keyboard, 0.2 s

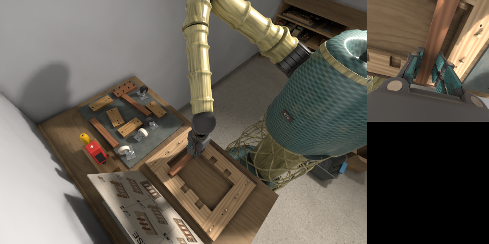R 111 723 349, 0 100 0, -70 0 72, 29. Base. Camera 1652, 6 81 58, 100 -8 0

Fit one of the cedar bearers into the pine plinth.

> f1 x29
